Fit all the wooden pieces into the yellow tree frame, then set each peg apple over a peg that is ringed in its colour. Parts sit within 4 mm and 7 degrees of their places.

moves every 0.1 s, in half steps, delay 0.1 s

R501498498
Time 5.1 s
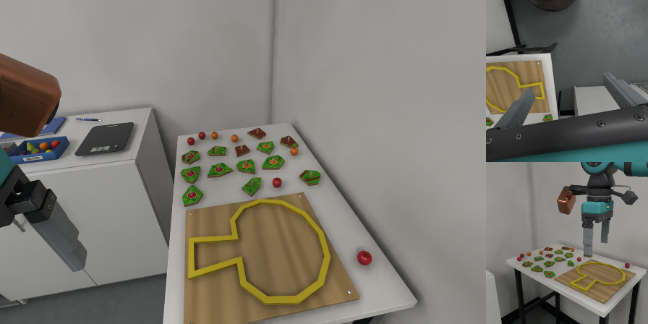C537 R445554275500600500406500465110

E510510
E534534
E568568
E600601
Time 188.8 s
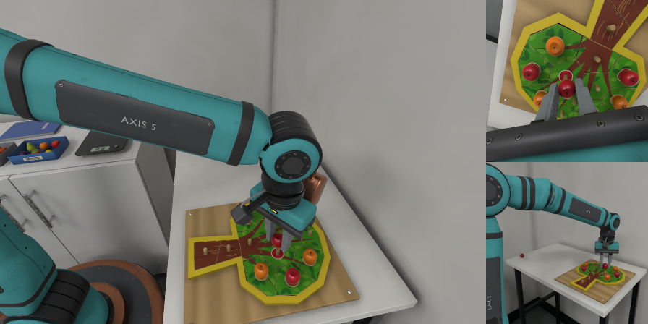C537 R515609322500600500426499567026

hold
hold
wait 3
R497498503
hold
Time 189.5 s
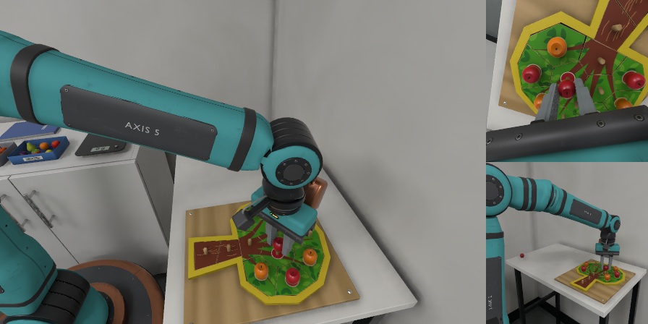C537 R515611321500600500426500567026

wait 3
R496498501
R494500500
R494502500
R496506498
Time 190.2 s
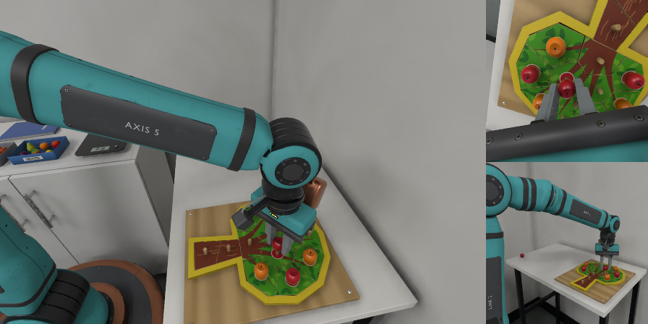C537 R515611322500600500426500567026

R497508500
R497512500
R497512500
R497512500
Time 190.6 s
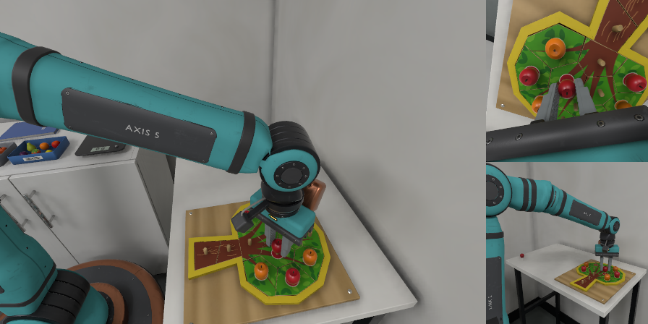C537 R514612321500600500426500567026

R497512500
R499510501
R499508501
hold
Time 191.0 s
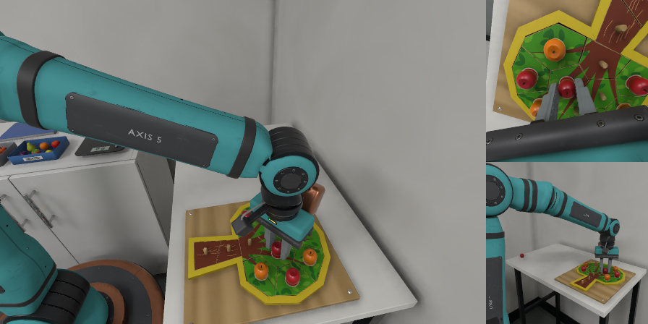C537 R514615321500600500426500567026

hold
hold
R497498500500500500515
R497496500500500500510
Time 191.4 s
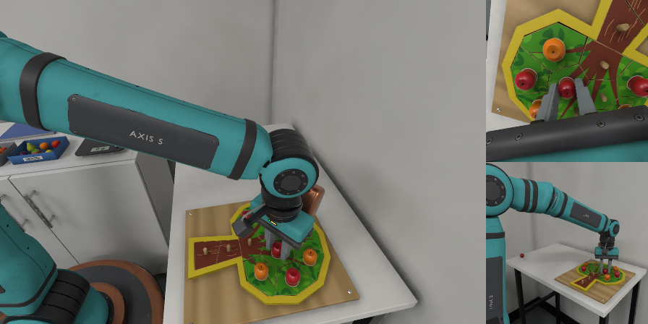C537 R514615322500600500426500567026

hold
hold
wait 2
R497490500
R499482501
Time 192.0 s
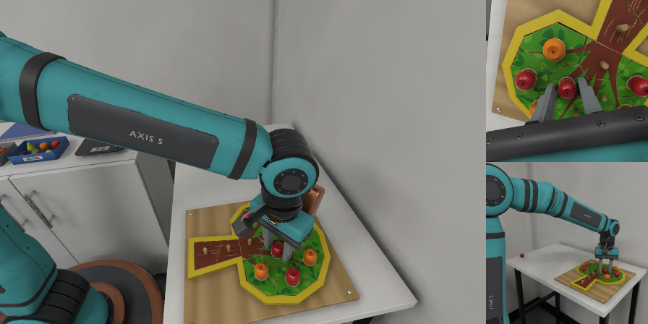C537 R514615322500600500426500567036

R494466505
R491454517
R477456543
R463466575
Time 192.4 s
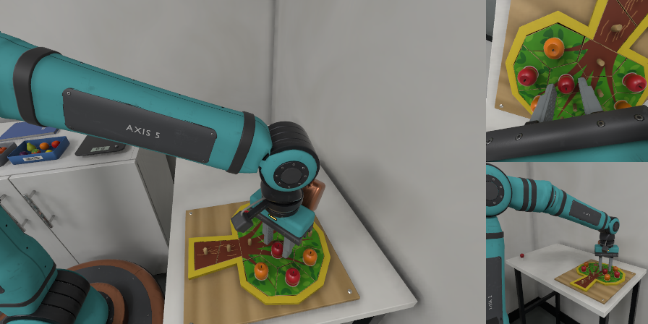C537 R514611322500600500426500567036

R447480611
R436490637
R426496654
R422498661
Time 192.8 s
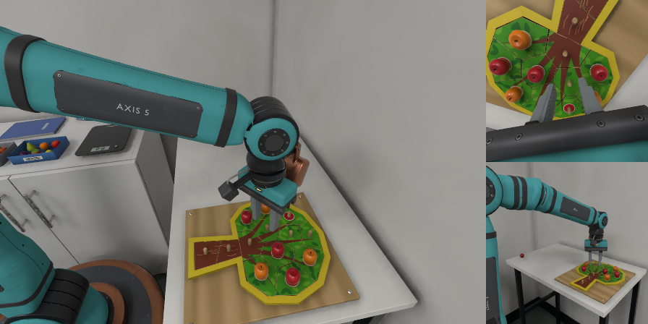C537 R507607337500600500426500567036

R422498663
R420498665
R420498665
R420498665
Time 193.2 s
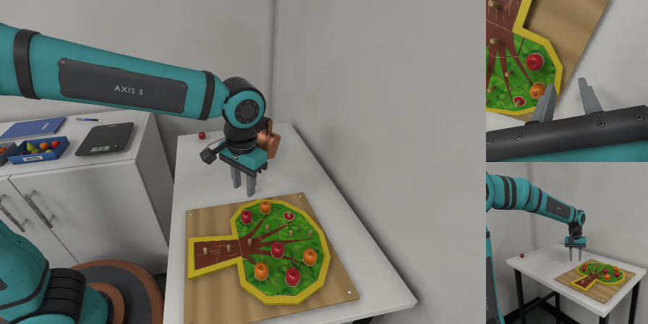C537 R495607363500600499426501567036

R420498665
R420498665
R420498665
R422500663
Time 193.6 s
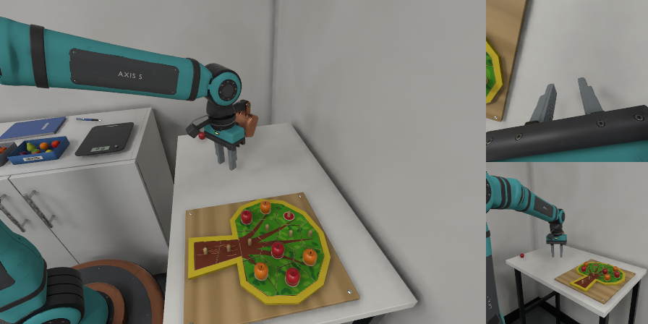C537 R483607389500600499426501567036

R422498663
R423500665
R423506665
R423512662
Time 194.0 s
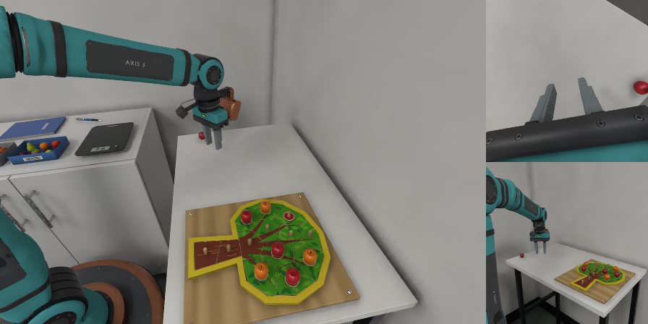C537 R471607416500600499426501567036

R428520650
R437522630
R453518594
R470510559
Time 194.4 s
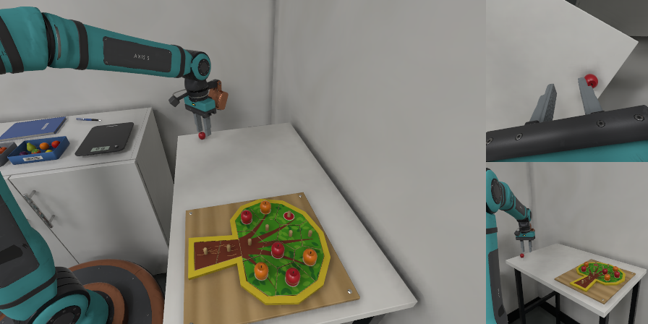C537 R459610440500600499426501567036

R486504529
hold
hold
hold
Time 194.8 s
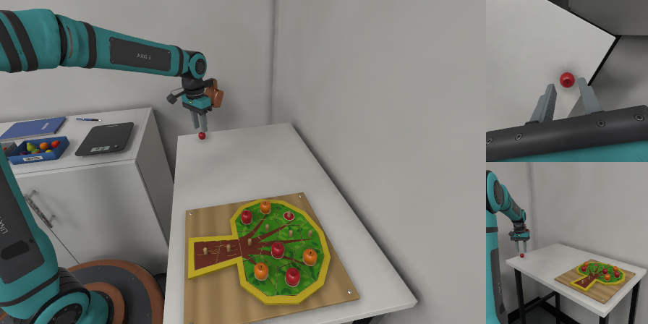C537 R456612448500600500426500567036

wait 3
R500498497
R500498494
hold
hold
R500496497
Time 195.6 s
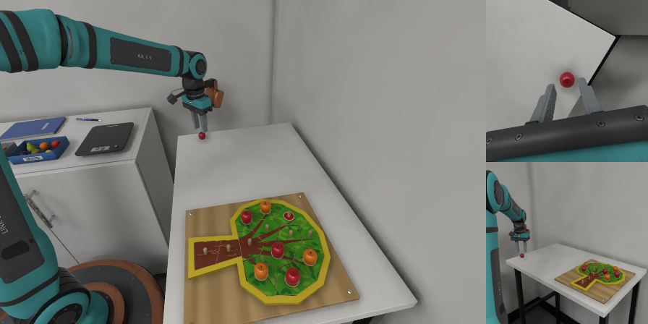C537 R456612448500600500426500567036

hold
hold
R499506499500500500504
R499518499
R499530499
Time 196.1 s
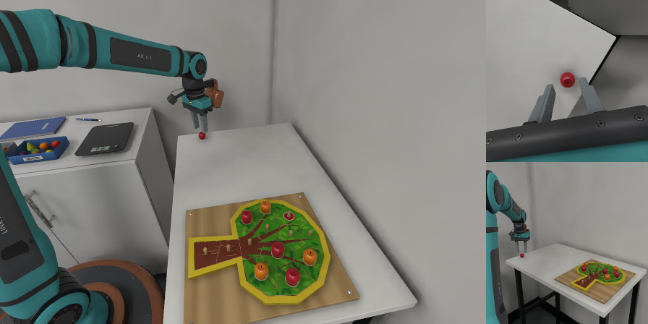C537 R456612448500600500426500567040

R500538497
R500534497
R500528497
hold
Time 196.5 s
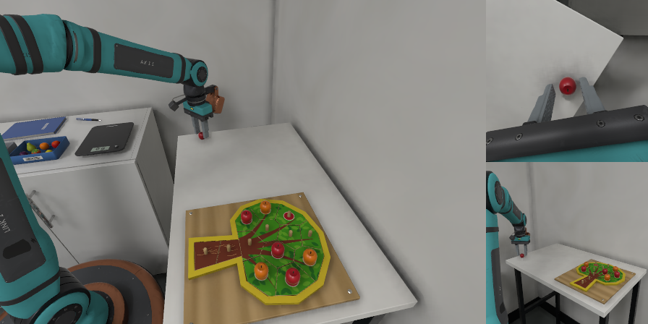C537 R456618448500600500426500567040

hold
hold
R499498499500500500460
hold
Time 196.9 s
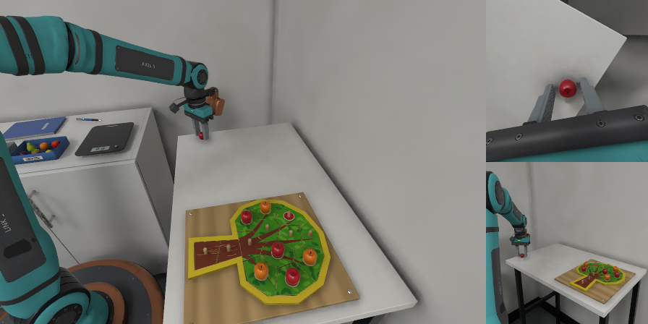C537 R456620448500600500426500567040

hold
hold
R500498497
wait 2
R500488497
R500474497
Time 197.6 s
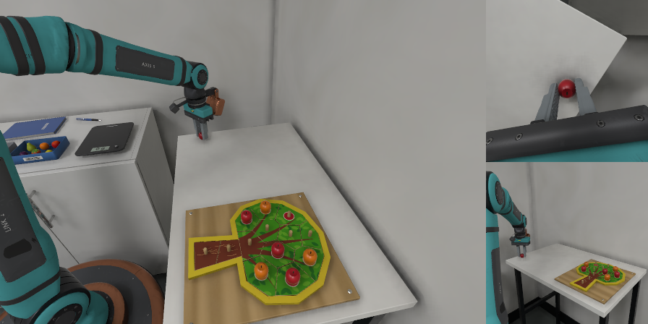C537 R456620448500600500426500567026

R506446489
R517424474
R535424444
R555438412
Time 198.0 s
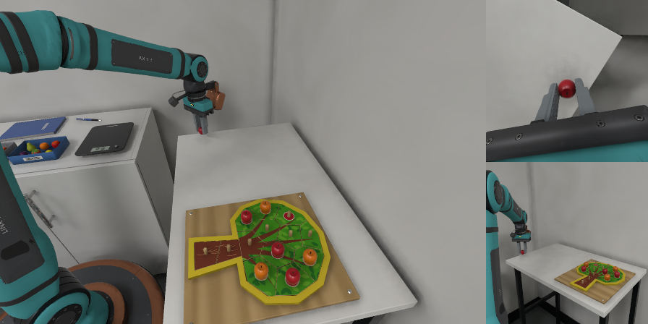C537 R457612446500600500426500567026

R576464385
R590480367
R594492357
R596496353
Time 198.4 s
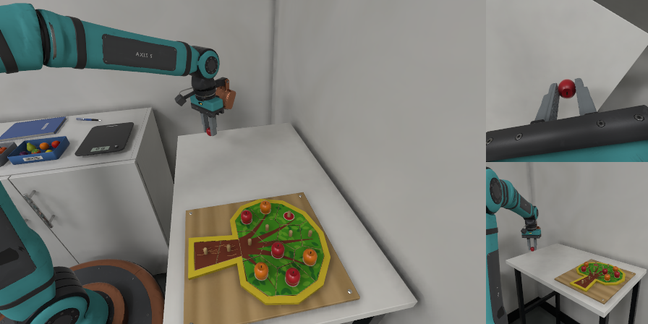C537 R469606428499600500426499567026

R597498352
R597498352
R599500350
R599498350
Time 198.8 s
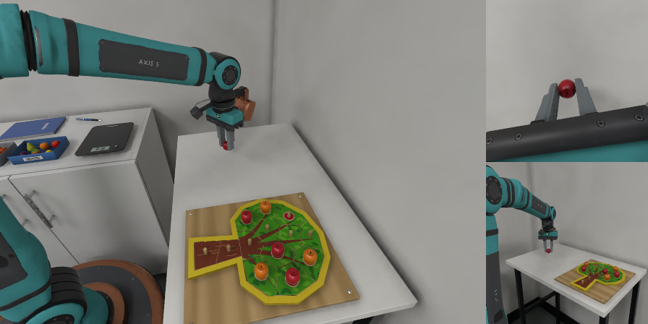C537 R485606405499600501426499567026

R597498352
R597498352
R597498352
R597498352
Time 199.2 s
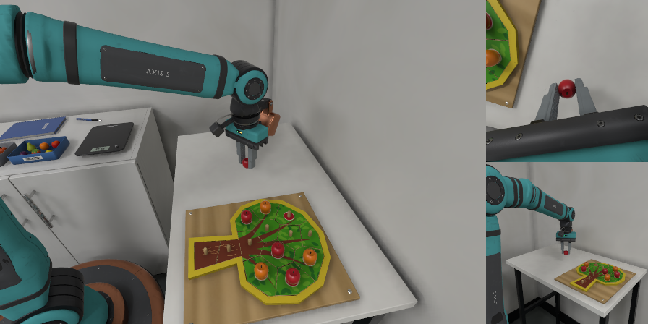C537 R501605381499600501426499567026

R597500352
R594500357
R582502374
R567506395
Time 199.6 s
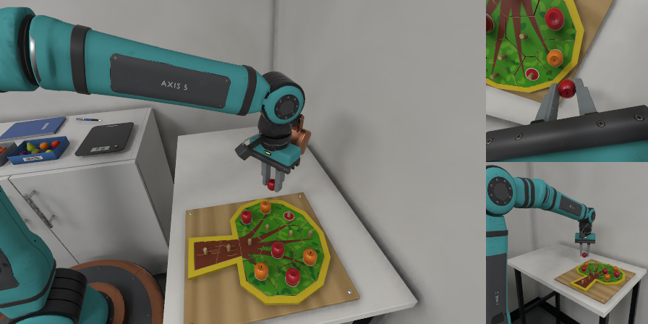C537 R517606358499600501426499567026

R544516430
R525524459
R511524482
R503520494
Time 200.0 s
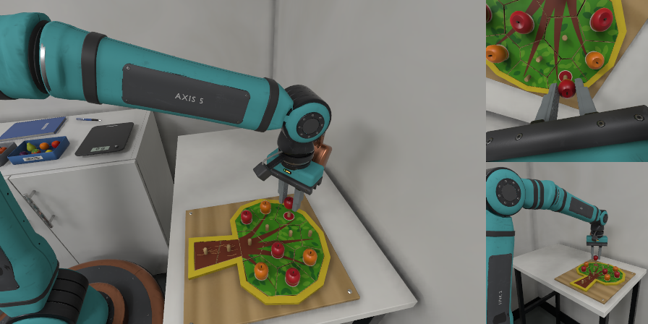C537 R524608347499600500426499567026

hold
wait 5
R496496501
hold
hold
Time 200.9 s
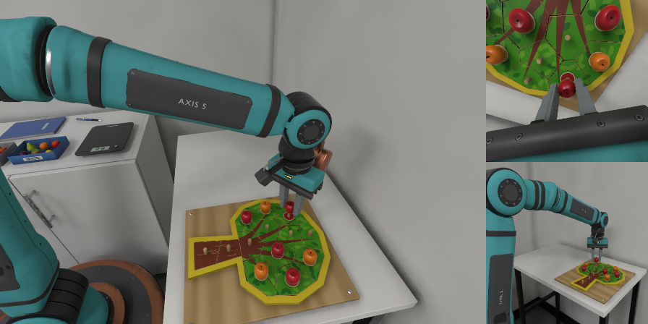C537 R524611346500600500426500567026

R496498501
R496500501
R496504501
R496506501
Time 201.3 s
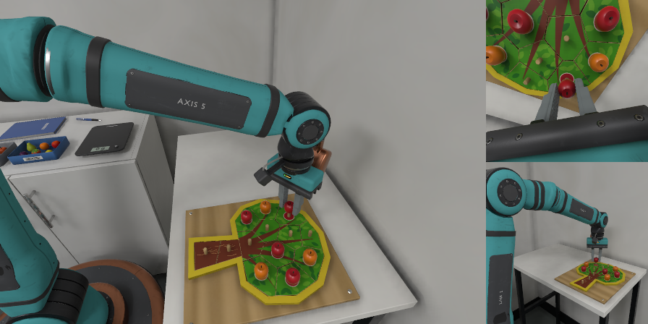C537 R524611346500600500426500567026

R499510501
R499512501
R499512501
R497512500
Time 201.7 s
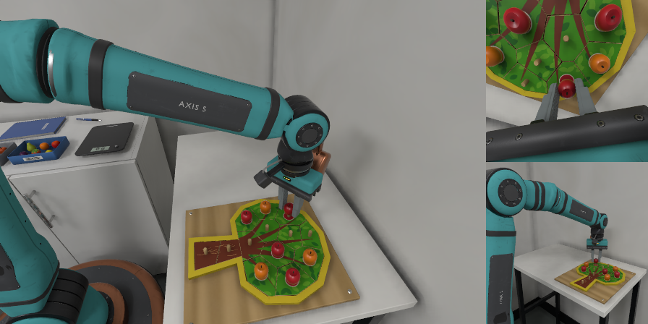C537 R524613347500600500426500567026

R497512500
R497510500
R497508500
hold
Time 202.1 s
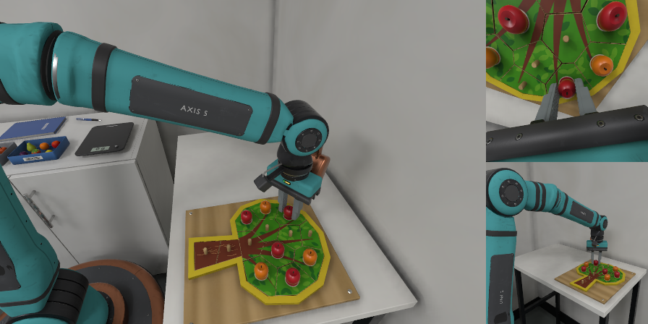C537 R524615347500600500426500567026

hold
hold
R497496500500500500514
R497496500500500500510
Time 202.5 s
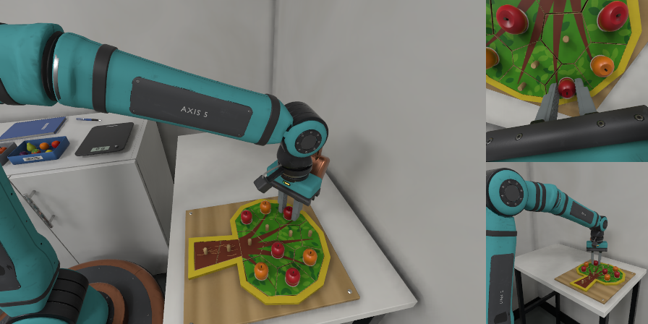C537 R524615347500600500426500567027

hold
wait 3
R499488501
R497478500
R492452494
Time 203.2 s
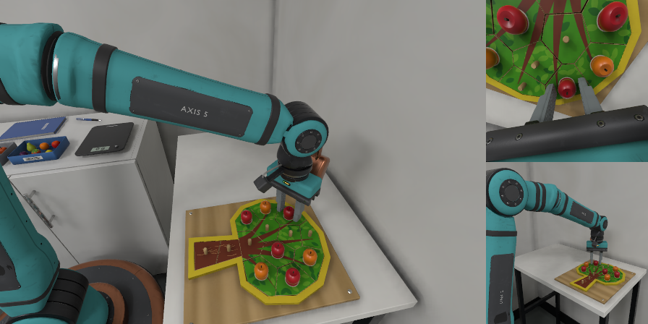C537 R524615347499600500426500567036

R487428485
R475406469
R465396456
R463392453
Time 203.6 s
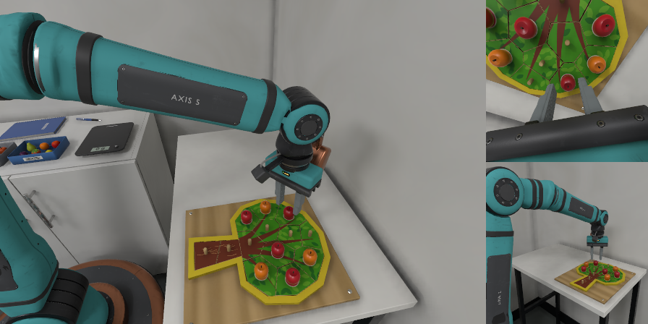C537 R522606345500600500426500567036

R469398460
R480420475
R488446487
hold
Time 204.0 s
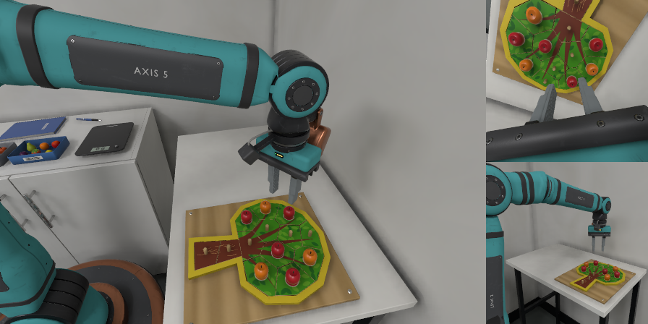C537 R518590338500600500426500567036

R496484498
hold
R497496500
hold
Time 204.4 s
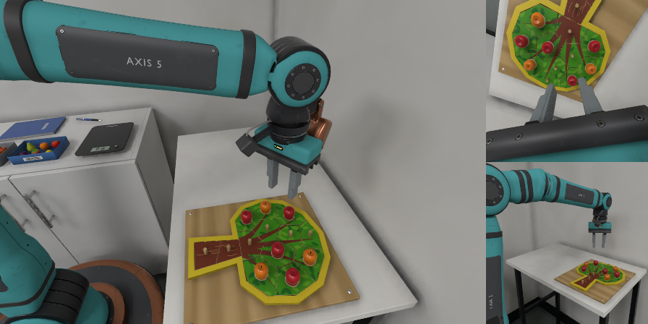C537 R517586337499600500426500567036

hold
hold
hold
hold
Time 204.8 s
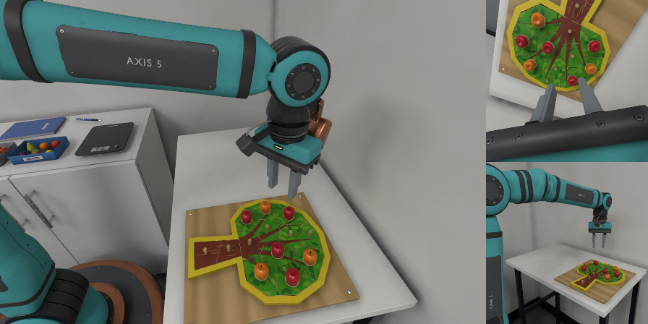C537 R517586337499600500426500567036

hold
hold
hold
hold
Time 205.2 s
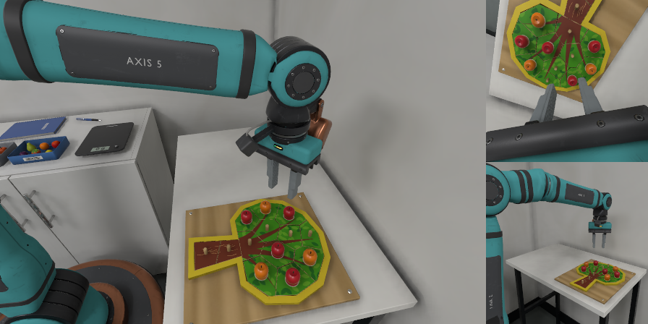C537 R517586337499600500426500567036

done
